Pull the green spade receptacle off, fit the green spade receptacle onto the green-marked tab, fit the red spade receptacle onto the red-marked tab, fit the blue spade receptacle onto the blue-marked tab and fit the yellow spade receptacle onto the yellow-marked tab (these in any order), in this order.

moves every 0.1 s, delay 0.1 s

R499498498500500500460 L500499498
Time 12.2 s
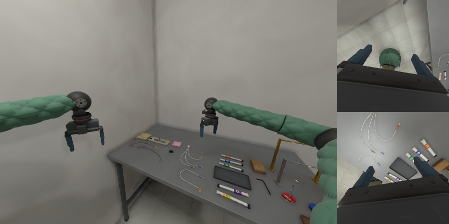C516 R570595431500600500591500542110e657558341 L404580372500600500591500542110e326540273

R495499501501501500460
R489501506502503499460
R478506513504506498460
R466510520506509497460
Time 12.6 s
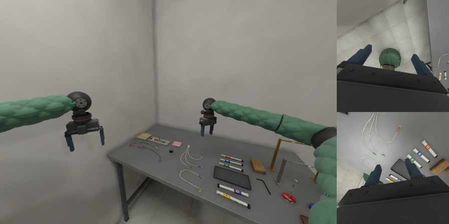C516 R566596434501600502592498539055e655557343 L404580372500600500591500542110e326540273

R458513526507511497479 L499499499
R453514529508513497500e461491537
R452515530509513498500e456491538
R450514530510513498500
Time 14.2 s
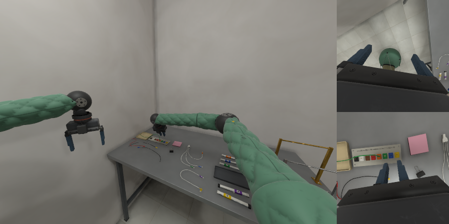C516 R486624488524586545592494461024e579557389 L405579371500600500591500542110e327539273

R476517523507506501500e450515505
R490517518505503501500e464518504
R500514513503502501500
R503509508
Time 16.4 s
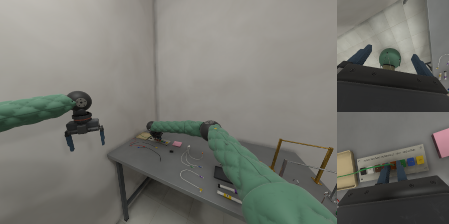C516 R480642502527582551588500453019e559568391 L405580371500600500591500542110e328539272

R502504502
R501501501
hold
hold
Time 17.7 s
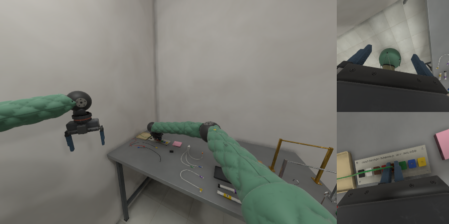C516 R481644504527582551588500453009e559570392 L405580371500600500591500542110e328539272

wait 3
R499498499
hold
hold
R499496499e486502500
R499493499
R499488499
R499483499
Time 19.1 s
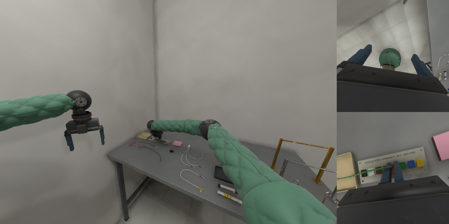C516 R481639503527582551588500453009e559566391 L406579371500600500591500542110e328539272

hold
hold
R500498499
hold
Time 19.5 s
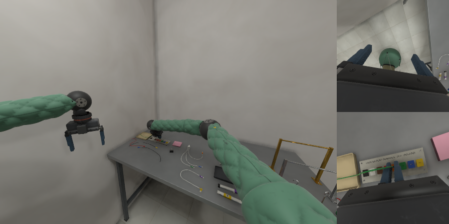C516 R481639504527582551588500453009e559566392 L405580371500600500591500542110e328539272

R501495497
hold
hold
hold
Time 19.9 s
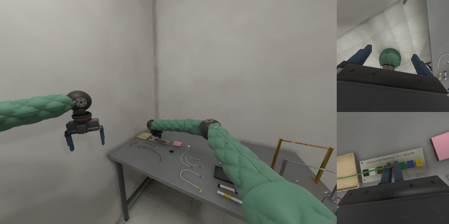C516 R481638504527582551588500453009e559566392 L405579371500600500591500542110e328539272

R500498499
hold
R502498497
R505499496
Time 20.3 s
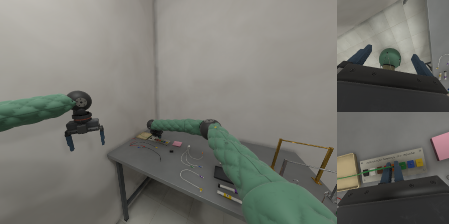C516 R481638503527582551588500453009e559566392 L405579371500600500591500542110e328539272

R509500495
R512501493
R512501493
R510501494500500501500
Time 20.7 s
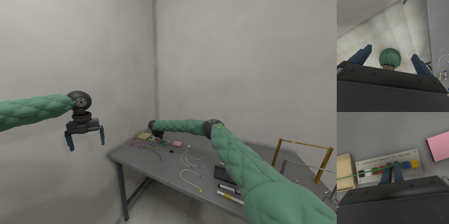C516 R485639501527582551588500453009e563566391 L405579371500600500591500542110e328539272

R506500496
hold
hold
hold
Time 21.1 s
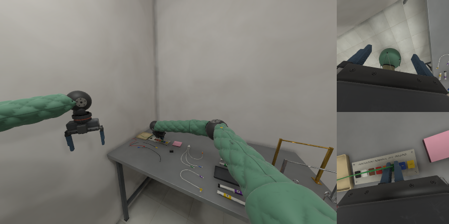C516 R487640501526582551588501453009e567566391 L405579371500600500591500542110e327539272

hold
R500498499
R500499499
R500499499
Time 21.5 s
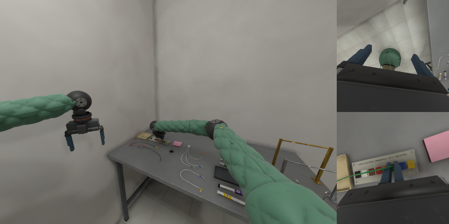C516 R487640501526582551588501453009e567566391 L405579371500600500591500542110e328539272

hold
hold
hold
hold
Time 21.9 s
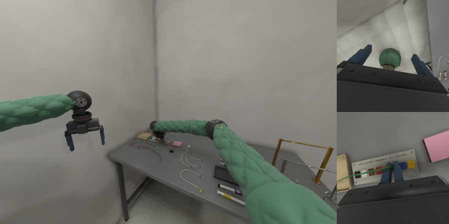C516 R487640501526582551588501453009e567567391 L405579371500600500591500542110e328539272

hold
hold
hold
R500500499
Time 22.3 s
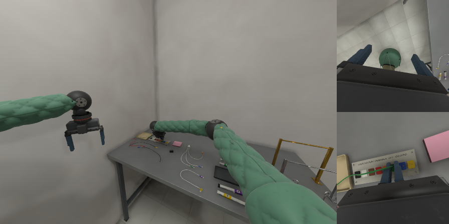C516 R487640501526582551588501453009e567567391 L405579371500600500591500542110e328539272

R500501498500501500500
hold
hold
R500498499
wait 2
R500500499
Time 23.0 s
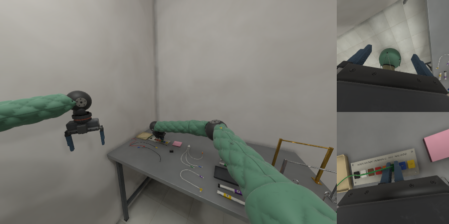C516 R487641501527582551588501453009e567567391 L405579371500600500591500542110e328539272

R500503499
R500504499
R500504499
R500504499
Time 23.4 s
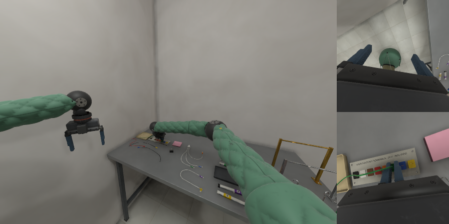C516 R487642501527582551588501453009e566568391 L405579371500600500591500542110e328539273

hold
hold
R500506499e488506500
R500509499
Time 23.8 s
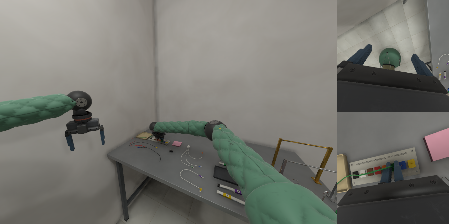C516 R486643501527582551588501452009e566568392 L405580371500600500591500542110e327540273

R500512499
R500514499
R500516499
R500515499
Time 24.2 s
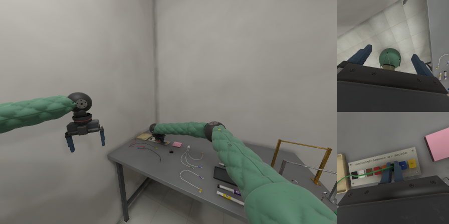C515 R486645502527581552588501452009e565570392 L405581372500600500591500542110e327540274

hold
R501514499
hold
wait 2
R500509499
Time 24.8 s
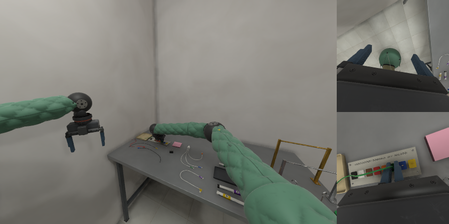C515 R486645502527581552588501452009e565570393 L405581372500600500591500542110e327540274

R500503499
R500499499
R500496499
hold
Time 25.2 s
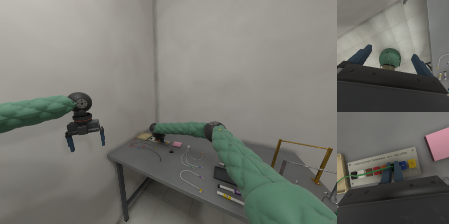C516 R486645501527582551588500452009e565570391 L405581372500600500591500542110e327540273

R500495499
hold
hold
R500497498
hold
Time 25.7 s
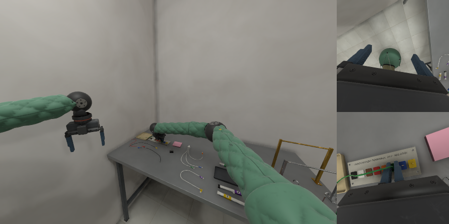C516 R487645500527582550588501452009e566569391 L405580371500600500591500542110e327540272

R500497498500500500500
hold
R500497498500500500510
R500497498500500500508
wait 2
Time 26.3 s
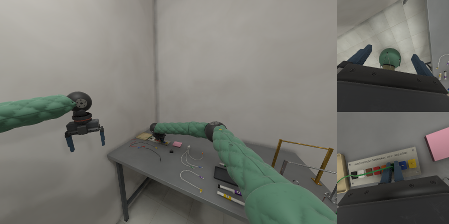C516 R487645500526582550588501453015e566569391 L406580371500600500591500542110e327540272

hold
R499496497
R497490495
R494483491501500501500
